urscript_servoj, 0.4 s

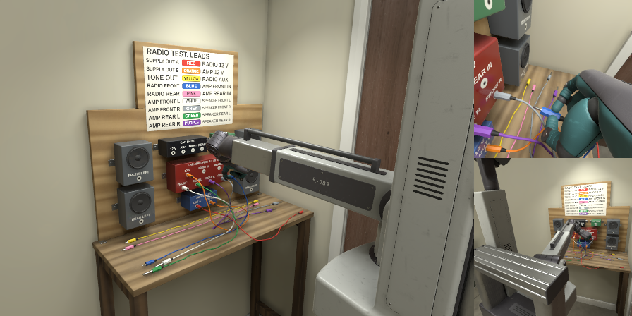R joints -14 93 146 -43 -82 115, 754 43 1041, 43 -1 -90, -1 -100 0, 0, tips 18 38 104, 20 56 103, 7 32 69, -8 29 63, -17 31 56. Torso joints 679. Base. Camera -273 644 1419, 83 -50 -24, -51 -86 2
servoj([-0.2498, 1.6272, 0.146, -0.7446, -1.4303, 2.0133])
rq_move(255)
set_thumb([0.018, 0.038, 0.104])
set_index([0.020, 0.056, 0.103])
set_middle([0.007, 0.032, 0.069])
set_ring([-0.008, 0.029, 0.063])
set_little([-0.017, 0.031, 0.056])
set_torso([0.679])
set_base([0.000, 0.000, 0.0000])

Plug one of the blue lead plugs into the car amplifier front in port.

servoj([-0.2939, 1.6408, 0.171, -0.6966, -1.3209, 1.8421])
rq_move(254)
set_thumb([0.023, 0.066, 0.079])
set_index([0.025, 0.033, 0.082])
set_ring([-0.008, 0.028, 0.063])
set_little([-0.016, 0.031, 0.057])
set_base([0.000, 0.000, -0.0002])
